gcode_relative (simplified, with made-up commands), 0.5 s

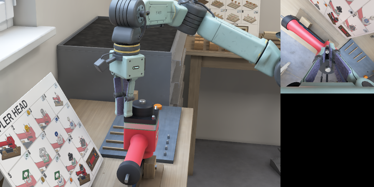R 751 180 204, 0 1 -100, 45 -89 -1, 9. Base. Camera 843 1219 628, -11 -93 -34, -99 11 3

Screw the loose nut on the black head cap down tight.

G91 G1 X-1.6 Y4.4 Z-2.1 A0.3 B-0.2 C38.4 S24.1
